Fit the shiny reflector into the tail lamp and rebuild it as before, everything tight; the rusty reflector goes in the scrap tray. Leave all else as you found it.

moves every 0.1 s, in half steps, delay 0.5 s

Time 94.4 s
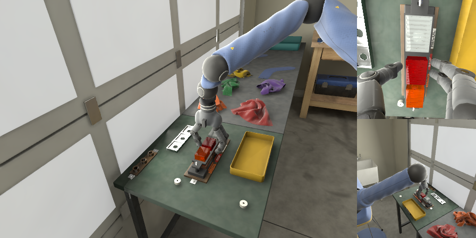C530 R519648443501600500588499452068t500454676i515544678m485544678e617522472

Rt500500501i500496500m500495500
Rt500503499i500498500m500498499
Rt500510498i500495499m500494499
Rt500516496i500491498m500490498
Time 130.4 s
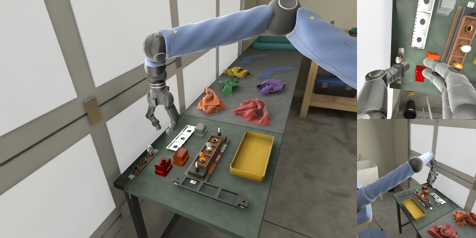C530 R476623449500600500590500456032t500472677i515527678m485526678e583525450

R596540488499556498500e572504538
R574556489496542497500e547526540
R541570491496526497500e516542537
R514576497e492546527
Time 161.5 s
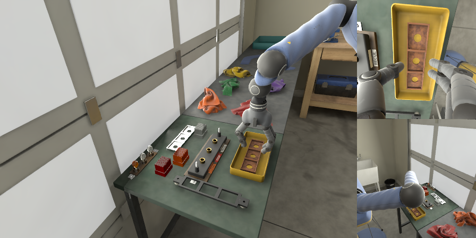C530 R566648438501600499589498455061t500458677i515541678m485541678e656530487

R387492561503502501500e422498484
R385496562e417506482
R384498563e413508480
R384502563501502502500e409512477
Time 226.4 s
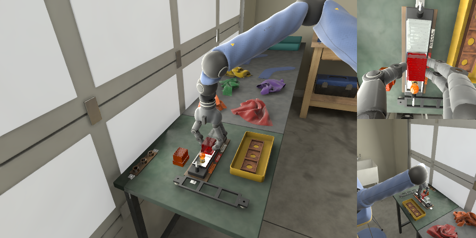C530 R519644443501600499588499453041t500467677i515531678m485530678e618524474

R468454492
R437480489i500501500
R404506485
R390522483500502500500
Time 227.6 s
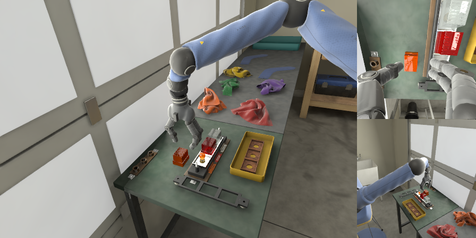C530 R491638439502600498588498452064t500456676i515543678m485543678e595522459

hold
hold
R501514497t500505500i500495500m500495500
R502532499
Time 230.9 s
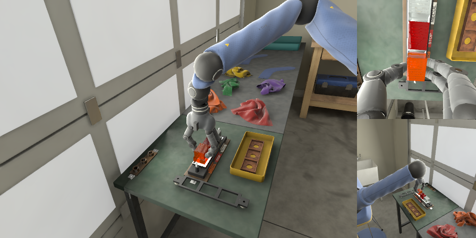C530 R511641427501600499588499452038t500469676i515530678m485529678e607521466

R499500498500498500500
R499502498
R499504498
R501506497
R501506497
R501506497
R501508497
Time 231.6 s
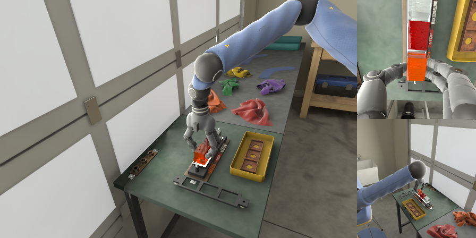C530 R511641427501600499588499453038t500469676i515530678m485529678e607522467

R501508497
hold
hold
Rt500510497i500493498m500492498
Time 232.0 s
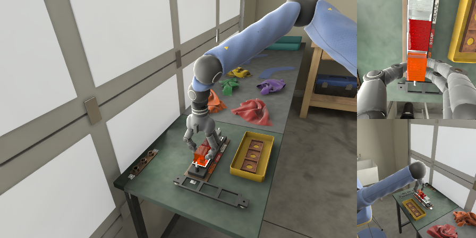C530 R510643427501600499588499453038t500469676i515530678m485529678e606523467

Rt500503499i500497499m500497499
Rt500499500i500501500m500501500
Rt500498500i500502500m500502500
Rt500497500i500503500m500503500
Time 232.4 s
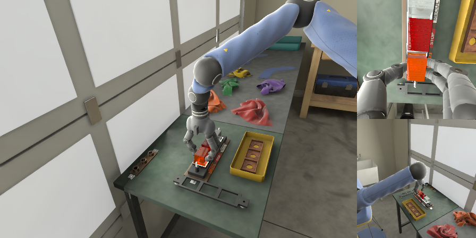C530 R510645427501600499588499453039t500468676i515530678m485530678e606524467

R501494497t500496500i500504500m500504500
R501478497t500488500i500512500m500512500
R501458497t500483500i500517500m500518500
R501434497
R501422493500508500500i500509500e515462482
R502432476500528500500
R502456455500550500500e495486487
R502484446500566500500e487482477
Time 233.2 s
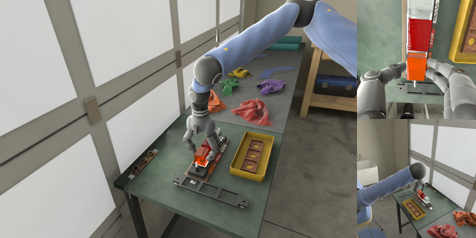C530 R510643427501600499588499453051t500462676i515536678m485536678e606523467

R503502443499572498500e482490480
R505512440499574498500e476512495
R506520442500574500500e473528506
R505526442500574500500e470534508
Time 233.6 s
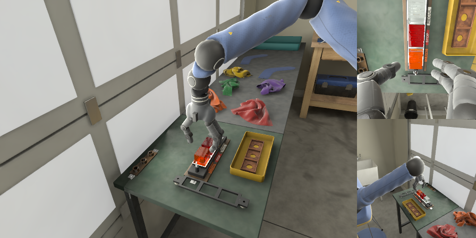C530 R511629425500600499584499445079t500448676i515550678m485550678e610516464

R504530441498572501500e466536505
R503536439498572501500e463540504
R504542441500572500500e461544504
R504552445500568500500e459548505
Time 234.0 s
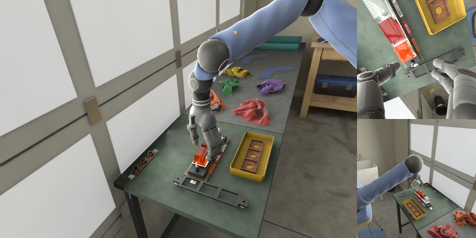C530 R511629413501600499546499411080t500448676i515550678m485550678e606514461

R504556454498558501500e462548505
R502550471498536501500e474540507
R502538487498516501500
R502522495
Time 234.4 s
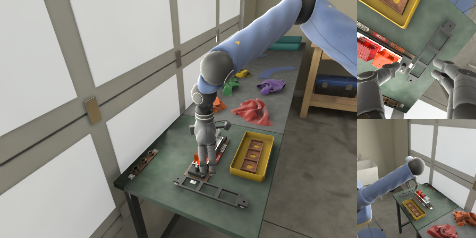C530 R512635401500600499493499400080t500448676i515550678m485550678e599521461

R501512497
hold
hold
R501498497
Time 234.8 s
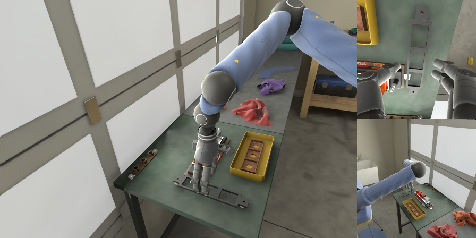C530 R513647392500600499454499411080t500448676i515550678m485550678e591529461

hold
hold
hold
R501510497501500497500t500505500i500495500m500495500
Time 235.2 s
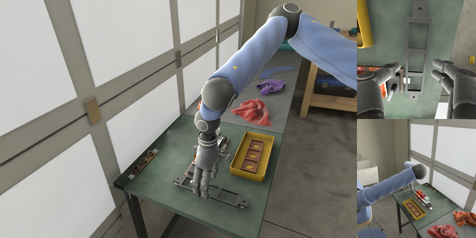C530 R513651392500600498452498412080t500448676i515550678m485550678e590532462

R503522496
R503526496t500505500i500495500m500495500
R503524498t500505500i500495500m500495500
R503518498t500505500i500495500m500495500
R501510497t500505500i500495500m500495500
R499502498t500505500i500495500m500495500
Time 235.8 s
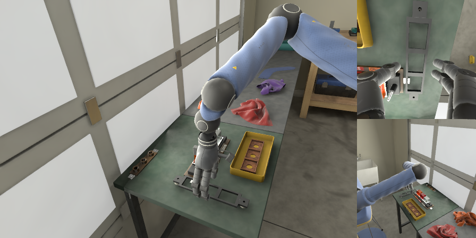C530 R513652392500600498452499412078t500449676i515550678m485550678e590533462

Rt500505500i500495500m500495500
Rt500505500i500495500m500495500
Rt500500501i500495500m500495500
Rt500503500i500498500m500498500
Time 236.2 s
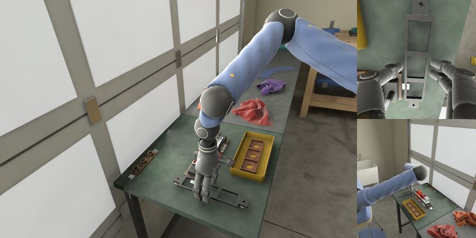C530 R513657392501600498452499412065t500456676i515543678m485543678e588536463

Rt500510498i500495499m500495499
Rt500516496i500491498m500491498
R501496497t500516496i500490498m500490498
R502478499500498500500t500516496i500488497m500488497
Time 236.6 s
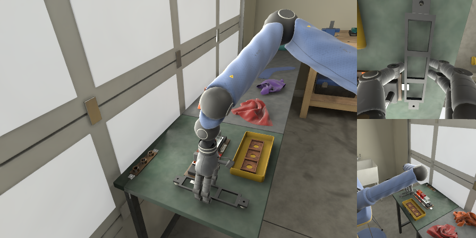C530 R513658392501600498452499412056t500460677i515538678m485538678e588537463

R502456503500494500500e517472497
R503430521500480500500e534454499
R506412540500462500500i500488498e550446504
R509412561500442500500e562446509
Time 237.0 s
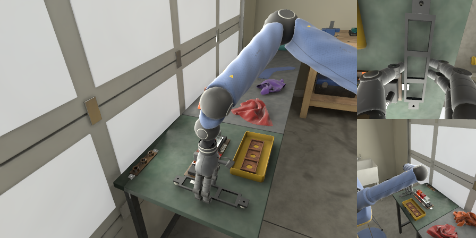C530 R513658392501600498452499412053t500462677i515538678m485537678e588537463

R511424577502430499500e563452511
R510442584502426499500e559462511
R510456584502424499500e554470511
R509468582502422499500e549476509
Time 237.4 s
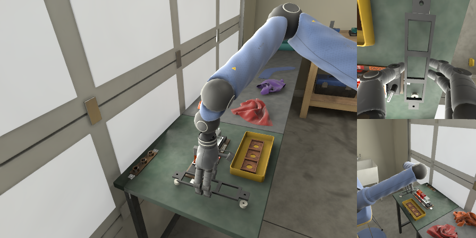C530 R513650394501600498459499409053t500462676i515537678m485537678e592531462

R511476581502424499500e543480508
R511486581502424499500e539484508
R511496581502426499500e534490511
R510516575502430499500e524502514
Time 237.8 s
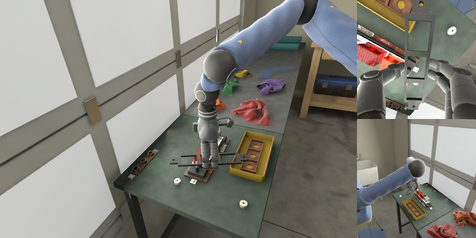C530 R515634410501600498506498400053t500462676i515537678m485537678e606520465

R507532565503438501500e516512516
R505538541501460502500e506516515
R503532517501482502500
R503524501
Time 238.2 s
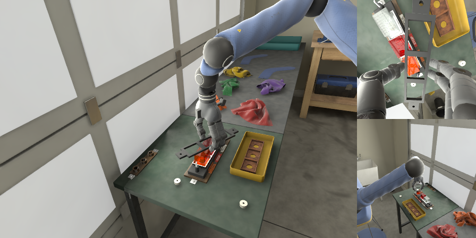C530 R518629428501600499559498419053t500462676i515537678m485537678e616515467

R502514495502500499500
hold
hold
hold
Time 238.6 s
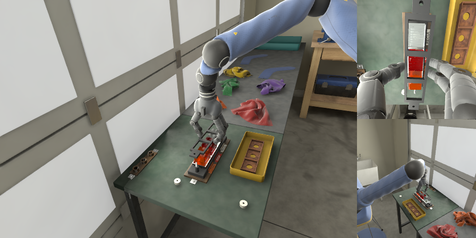C530 R519635442501600499587499451053t500462676i515537678m485537678e620516469

hold
hold
hold
hold
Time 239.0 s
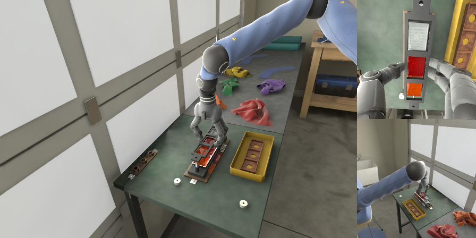C530 R519639443501600499588499453053t500462676i515537678m485537678e619518470

R499498498
R497500499
R499502498498500501500
R498502497
R501500497
R503498496
R503498498
R500498500
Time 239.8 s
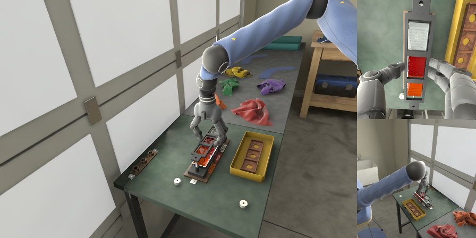C530 R519639443501600500588499453053t500462676i515537678m485537678e619518470

hold
R499498498
R498498497
R499498494
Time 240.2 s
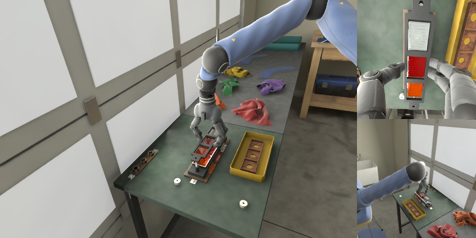C530 R519640443501600499588499453053t500462676i515537678m485537678e619519471

R502498495
hold
R503498498
R503498501
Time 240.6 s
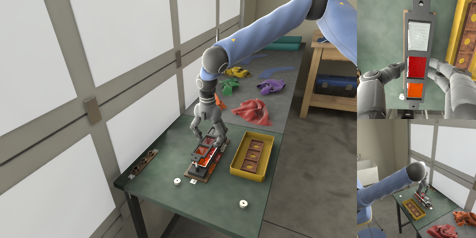C530 R519640443501600499588499453053t500462676i515537678m485537678e619519471

R500500500
R499504498
R500508496
R500508496
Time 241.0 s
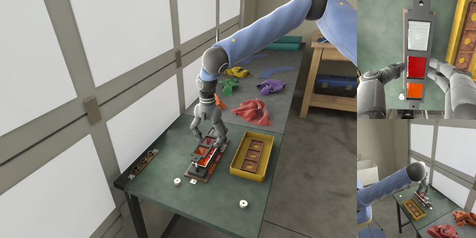C530 R519641443501600499588499453053t500462676i515537678m485537678e619519471

R501506497
R501506497
R501508497
R501508497
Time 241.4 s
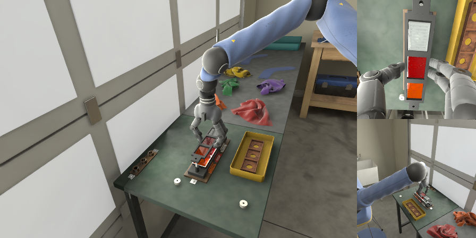C530 R519641443501600499588499453053t500462676i515537678m485537678e619520471

R501506497
R501506497
R501506497
R501506497
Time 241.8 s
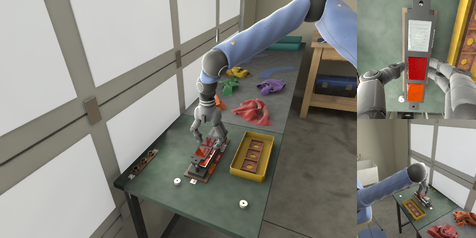C530 R519644443501600499588499453053t500462676i515537678m485537678e618521472

R499508498
R499508498
R501504497
R501500497
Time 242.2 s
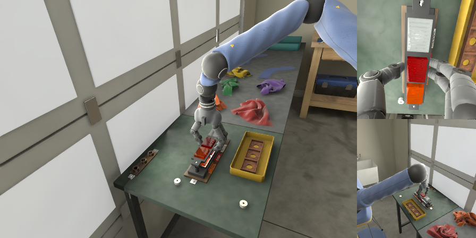C530 R519646443501600499588499453053t500462676i515537678m485537678e618522472

hold
hold
Rt500508499i500494499m500494499
R501496497t500501500i500499500m500499500
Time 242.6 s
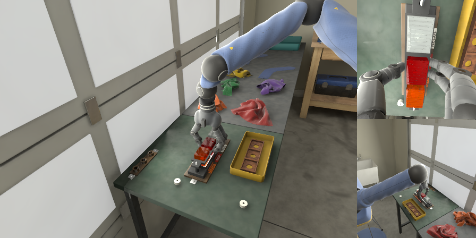C530 R519648443501600499588499453053t500462676i515537678m485537678e617523473

Rt500499500i500501500m500501500
Rt500497500i500503500m500503500
Rt500497500i500504500m500504500
R501496497t500496500i500504500m500504500
R501486497
R501474497e505486493
R501470497
R501474497
R501482497
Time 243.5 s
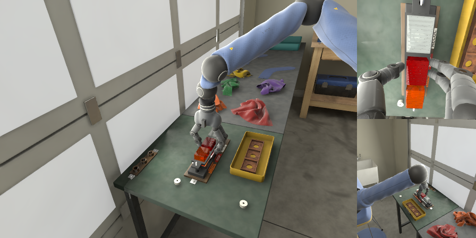C530 R519648443501600499588499453059t500459677i515540678m485540678e617523473

R499488498
R499492498
hold
hold
